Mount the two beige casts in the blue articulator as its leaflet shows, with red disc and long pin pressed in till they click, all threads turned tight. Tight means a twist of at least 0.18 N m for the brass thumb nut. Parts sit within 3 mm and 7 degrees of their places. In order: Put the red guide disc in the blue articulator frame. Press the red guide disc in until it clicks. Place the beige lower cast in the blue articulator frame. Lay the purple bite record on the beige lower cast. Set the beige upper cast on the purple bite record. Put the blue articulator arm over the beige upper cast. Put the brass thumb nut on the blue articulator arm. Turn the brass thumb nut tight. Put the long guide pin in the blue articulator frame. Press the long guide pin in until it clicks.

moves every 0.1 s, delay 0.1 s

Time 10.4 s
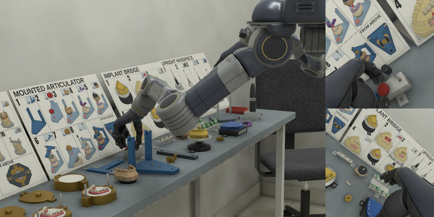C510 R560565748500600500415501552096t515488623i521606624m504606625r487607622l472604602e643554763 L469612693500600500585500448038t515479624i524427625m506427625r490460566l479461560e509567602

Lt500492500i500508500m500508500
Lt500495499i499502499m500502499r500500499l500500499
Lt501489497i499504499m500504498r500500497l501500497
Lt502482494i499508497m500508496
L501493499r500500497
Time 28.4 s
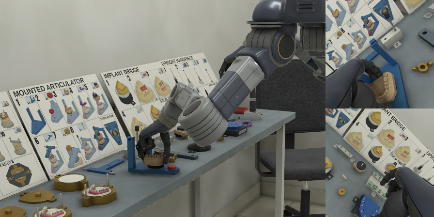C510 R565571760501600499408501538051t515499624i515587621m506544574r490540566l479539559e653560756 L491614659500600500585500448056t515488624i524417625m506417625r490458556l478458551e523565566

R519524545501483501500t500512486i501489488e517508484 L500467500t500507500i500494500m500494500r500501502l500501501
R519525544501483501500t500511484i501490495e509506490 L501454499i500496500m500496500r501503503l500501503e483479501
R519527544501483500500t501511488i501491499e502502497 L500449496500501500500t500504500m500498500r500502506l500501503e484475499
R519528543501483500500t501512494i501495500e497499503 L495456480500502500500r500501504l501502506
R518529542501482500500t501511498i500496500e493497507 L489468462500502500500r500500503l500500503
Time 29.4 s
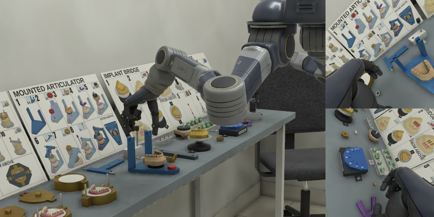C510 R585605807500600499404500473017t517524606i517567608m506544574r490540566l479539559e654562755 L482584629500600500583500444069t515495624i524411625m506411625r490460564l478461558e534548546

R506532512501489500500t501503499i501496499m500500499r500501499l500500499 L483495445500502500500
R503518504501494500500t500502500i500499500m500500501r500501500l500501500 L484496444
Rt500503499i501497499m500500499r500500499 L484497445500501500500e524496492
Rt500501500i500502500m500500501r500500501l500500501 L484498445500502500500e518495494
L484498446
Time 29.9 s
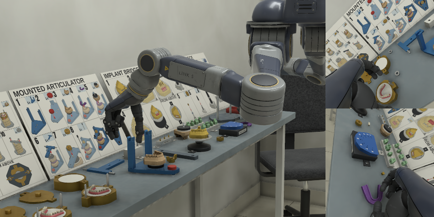C510 R587616812500600500408500460012t517527606i518565607m506543574r490540566l479540559e645561759 L473582599500600501582500442069t515495624i524411625m506411625r490460566l479461559e553546537

Rt500500501 L486499453500501500500
L489500462500501500500e502506502
Rr500500499 L494500478499501500500e499505502
L499499493
R501500500
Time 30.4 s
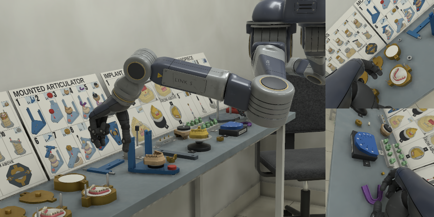C510 R587616812500600500408500461012t517528607i518567607m506543575r490540566l479539560e645561759 L467581580500600501580500440069t515495624i524411625m506411625r490460566l479461559e557548537

hold
R501501500
R501510501500499500500
R501519501
R501520501
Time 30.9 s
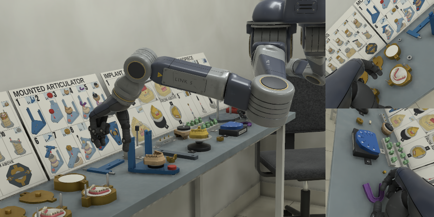C510 R587619812500600500408500460013t517528607i518567607m506543575r490540566l479539560e644561759 L467581580500600500580500440069t515495624i524411625m506411625r490460566l479461559e557547537

R500516501
R501509500 L501500499
R501503499
hold
hold
hold
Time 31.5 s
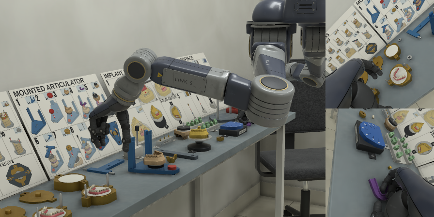C510 R587625813500600500408500460013t517528607i518567607m506543575r490540566l479539560e641562759 L467581580500600500580500440069t515495624i524411625m506411625r490460566l479461559e557548537

hold
R501499499
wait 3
Rt500505500i500496501
hold
Ri500495500
Ri500495500
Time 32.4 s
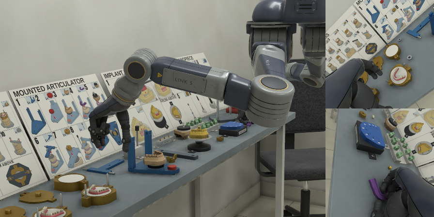C510 R587625813500600500408500460008t517531607i518564608m506543575r490540566l479539560e641563759 L467581580500600500580500440069t515495624i524411625m506411625r490460566l479461559e557548537

Rt500501500i500495500
Rt500501500i501495500
Rt500502500i501495500
Ri500499500
Rt500502498i500498498m500500499l500500499
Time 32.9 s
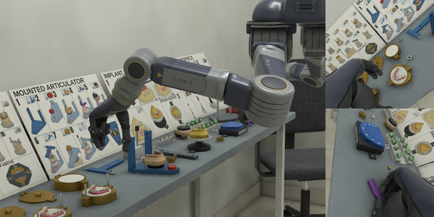C510 R587625813500600500408500460003t517533607i519558608m506543575r490540566l479539560e641563759 L467581580500600500580500440069t515495624i524411625m506411625r490460566l479461559e557548537

Rt501505497i501495497m500500497r500500497l500500497
Rt501506496i501493496l501500497
Rm500500497r500500497
R500493499500501500500t501507497i502492496m500500497r500500497l501501497
R500482498500503500500m500500497e511496499
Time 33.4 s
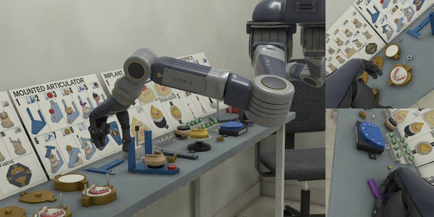C510 R587625813500600500408500460001t518534606i518557608m506544572r490540563l479539557e641563759 L467581580500600500580500440069t515495624i524411625m506411625r490460566l479461559e557548537

R496472491500505500500m500500497r500500497
R489466479500509500500t500506497i500493496m500500497r500500497l500500498
R482467467500512500500m500500497l500500498
R477471458500513500500m500500497r500501497l500500498e521514481
R473477452500513500500t501507497i501492495m500500497l500501498e516514481
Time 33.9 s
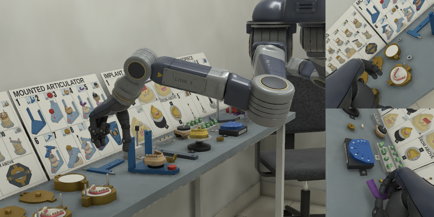C510 R582611804500600500404500473001t517534606i518557608m506544567r490540559l479540553e651565754 L467581580500600500580500440069t515495624i524411625m506411625r490460566l479461559e557547537

R471482450499514500500i502492495e510515482
R471485449499514501500m500501498r499501499e504515484
R471488448500514501500l500501499e500515486
R470490448499514501500e494514490
R470492448499514501500r500502499
